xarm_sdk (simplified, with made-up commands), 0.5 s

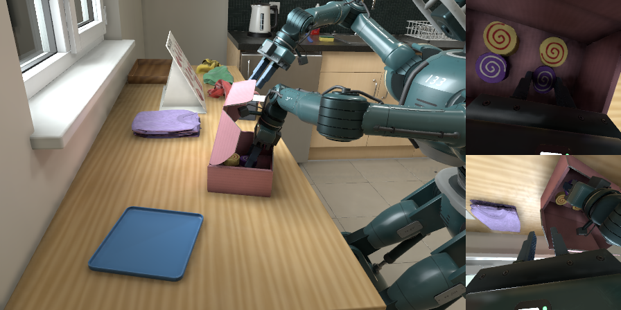R 527 -152 222, 54 23 -81, -54 84 -12, 30. L 531 -38 21, 38 -2 -92, -1 -100 2, 44. Base. Camera 521 907 488, 6 -90 -43, -100 -8 4
right.set_servo_cartesian([526.9, -152.4, 221.7, -171.5, 34.9, -142.5])
right.set_gripper_position(234)
left.set_servo_cartesian([531.3, -37.9, 20.6, 179.0, -22.4, 0.1])
left.set_gripper_position(339)
base.move(0.0, 0.0, 0.0)

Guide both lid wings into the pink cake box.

left.set_servo_cartesian([529.8, -37.9, 24.1, 178.9, -22.3, 0.1])
left.set_gripper_position(478)
